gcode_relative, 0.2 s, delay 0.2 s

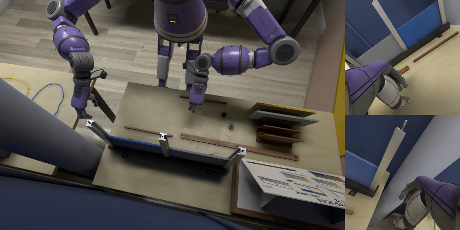R 484 -271 912, 0 1 -100, 98 -19 0, 42, tips 15 18 124, 23 75 126, 6 75 125, -10 40 66. L 325 152 819, 5 -2 -100, -100 -3 -4, 20, tips 15 -29 125, 24 -64 125, 6 -64 125, -10 -40 66. Base. Camera 762 183 1657, -40 -13 -91, -22 97 -4

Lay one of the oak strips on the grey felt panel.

T2 G91 G1 X-25.1 Y13.6 Z-6.1 A0.8 B1.3 C-0.1 S20.3
